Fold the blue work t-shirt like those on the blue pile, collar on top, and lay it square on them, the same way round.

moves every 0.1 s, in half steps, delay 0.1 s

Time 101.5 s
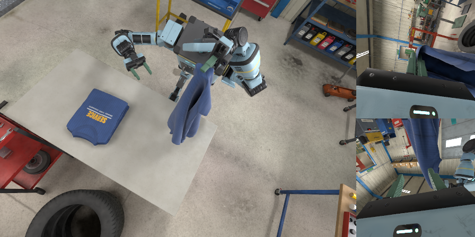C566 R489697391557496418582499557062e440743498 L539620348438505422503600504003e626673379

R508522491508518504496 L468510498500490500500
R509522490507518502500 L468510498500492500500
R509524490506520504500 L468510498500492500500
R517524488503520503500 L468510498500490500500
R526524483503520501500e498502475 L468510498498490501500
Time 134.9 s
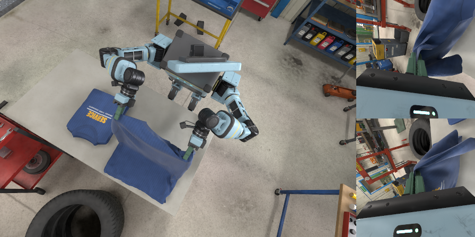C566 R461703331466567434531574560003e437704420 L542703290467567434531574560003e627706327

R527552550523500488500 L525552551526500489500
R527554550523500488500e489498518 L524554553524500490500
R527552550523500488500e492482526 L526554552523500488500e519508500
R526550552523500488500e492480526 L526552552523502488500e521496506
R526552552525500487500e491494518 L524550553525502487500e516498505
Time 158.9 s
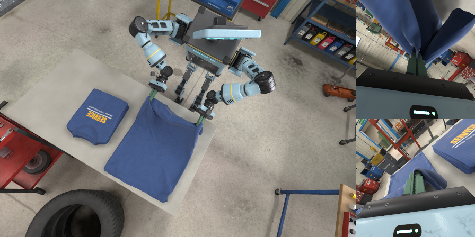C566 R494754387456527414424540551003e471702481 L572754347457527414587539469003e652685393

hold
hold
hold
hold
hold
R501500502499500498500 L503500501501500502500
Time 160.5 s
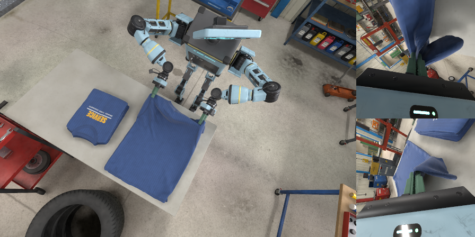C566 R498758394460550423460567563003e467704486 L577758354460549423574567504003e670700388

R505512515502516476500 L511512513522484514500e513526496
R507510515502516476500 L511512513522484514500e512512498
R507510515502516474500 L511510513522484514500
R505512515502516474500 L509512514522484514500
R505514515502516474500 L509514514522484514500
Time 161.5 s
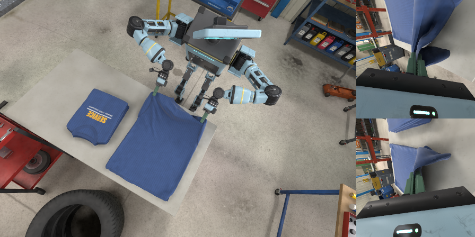C566 R501763401466566433502572570003e464708488 L582763359466565433555572542003e675707387

hold
hold
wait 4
R522510490499492498500 L482508510501508502500
R542520482499484498500 L465518520501516502500
R551524476500480500500e514508468 L457524523502518499500
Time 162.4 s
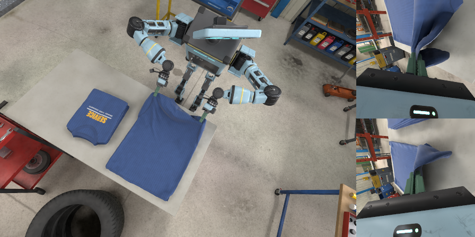C566 R505765399470566431498572570003e465709486 L578765362461565435557572539003e673708386

R549522477500482500500e513504470 L457524523502518499500
R545530483499484498500e510514473 L463530523501516502500
R538540487499488496500e507522477 L470538523501514504500
R533542491499490496500 L473544522503512503500e482520491
R533542491499490496500 L473544522503510501500e478518491
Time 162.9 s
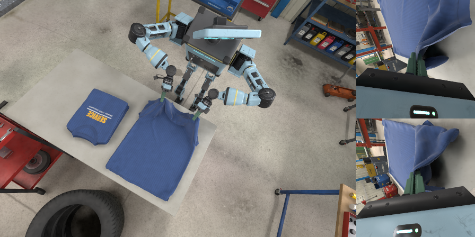C566 R516774394481566427490572568003e468714479 L569774368452566442561573532003e667713384

R533540491499490496500 L473542522501510502500e475526489
R531544492499490496500 L475544521501510504500e480528490
R526544496498494494500 L483544518504504505500
R518550502497500491500 L494550515506498506500
R514544504494504489500 L496546514505496509500
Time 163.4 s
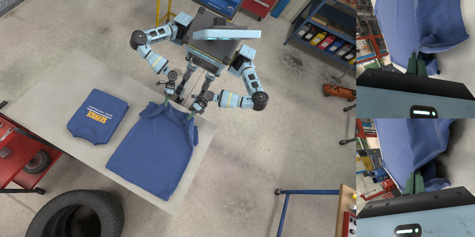C566 R523785393488566426489573567003e470721474 L563785372447566446561574531003e662719382

R513550506494504489500 L496552514505496509500
R514550504495504491500 L496550514505496509500
R512546504497504491500 L496546512505496509500
R509528503 L498528507
Re503502497 L501510502
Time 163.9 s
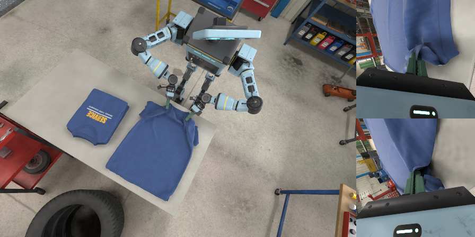C566 R527797394491564424498577564003e470733473 L562797376444564447553576536003e661731381

hold
hold
hold
R490504508503506497500 L510504499504494501500
R482508516506512494500 L522508497510488499500e509494501
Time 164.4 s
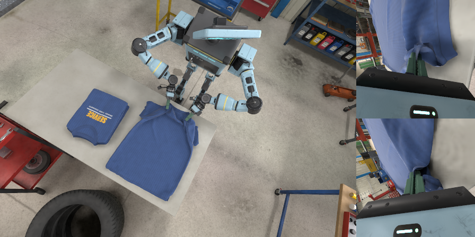C566 R526798395490564424500576565003e470734474 L563798376445564447552576538003e661732381

R479510520510516492500 L528510497512486498500
R479510520510516492500 L528510495512486498500
R480512522510516492500 L530512496513484496500
R480510522510516492500 L528510497511484496500
R479506524506514494500 L531506498508486497500
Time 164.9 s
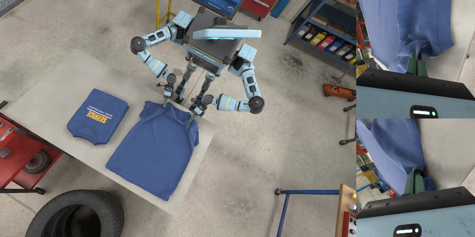C566 R521800400485571431513570570003e468734476 L570800375453571448549570552003e664731382

R478504529503512497500 L535504499504486499500
R479504530502514499500 L538502500502486499500
R479502530503514501500e492498513 L536502501502486499500
R479502530503514501500e492496513 L538502500502486499500
R479502530502514499500e491498516 L536502501502488499500
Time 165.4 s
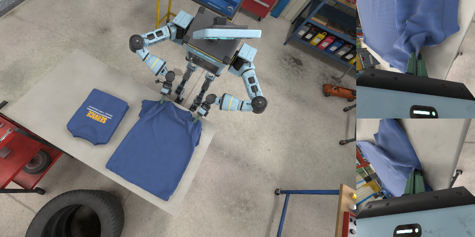C566 R515801407478573436523568569003e466735481 L580801375460573445542568560003e670732383

R484502528502512499500 L533502504501488497500e516496503
R487500525502510499500 L527500506501490497500e511496503
R491500524502508499500 L525500506502490499500e509496503
R489502525502510499500 L525502506502490499500e509500503
R491500524502510499500 L523500507502492499500
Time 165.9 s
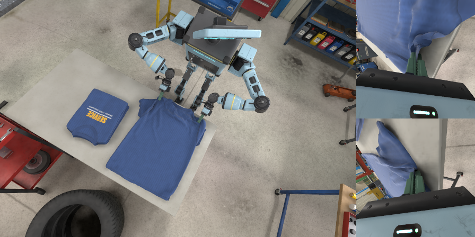C566 R512801414473574439531567568003e464735484 L588801376467574442537567564003e674732384

R491500522502508499500 L523500507502492499500
R494500515 L516500503502494499500
hold
hold
hold
hold
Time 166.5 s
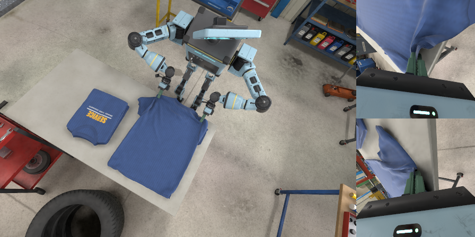C566 R510801418470575441534566567003e463735486 L592801377470575441534566567003e677732385

R503498501502502499507 L501500502502500499510
R503496501504502499516 L501498504503500497516
R503494501506500498500 L501496504505500496500
R504496505507500496500 L502494506505500496518
R511494521507500496500 L511494520508498497500
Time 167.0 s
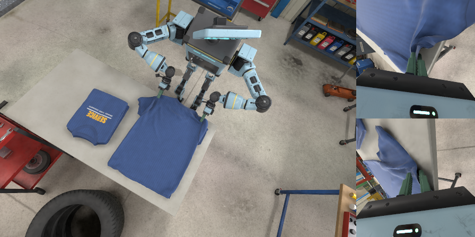C566 R510800419471577444535564569019e463734486 L592801377471577443536564568003e676731385

R520494540507500496503 L521494537509498497519
R522494547509500495500 L526492546509500495500
R520488546509500495506 L525488544509500495506
R500460532509500497500e490464520 L525460519509500495500e528468509
R476430516509500497507e484442539 L526430489509500497507e546448523
